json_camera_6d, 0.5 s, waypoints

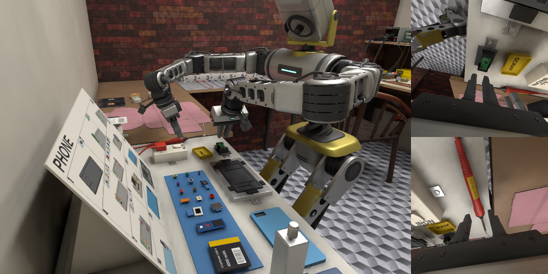R -102 -17 989, 32 82 47, -35 -36 86, 38. L 60 -12 924, -16 61 77, -95 12 -29, 14. Base. Camera 409, 0 -92 -39
{"right": {"position": [-0.102, -0.017, 0.989], "rotation": [-0.878, 0.445, -0.176, -0.355, -0.358, 0.864], "gripper": 0.038}, "left": {"position": [0.060, -0.012, 0.924], "rotation": [0.266, 0.780, -0.566, -0.951, 0.116, -0.288], "gripper": 0.014}, "base": [0.000, 0.000, 0.000]}

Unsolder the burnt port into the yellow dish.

{"right": {"position": [-0.103, 0.005, 0.999], "rotation": [-0.880, 0.441, -0.176, -0.356, -0.366, 0.860], "gripper": 0.038}, "left": {"position": [0.060, -0.012, 0.924], "rotation": [0.266, 0.780, -0.566, -0.951, 0.116, -0.288], "gripper": 0.014}, "base": [0.000, 0.000, 0.000]}
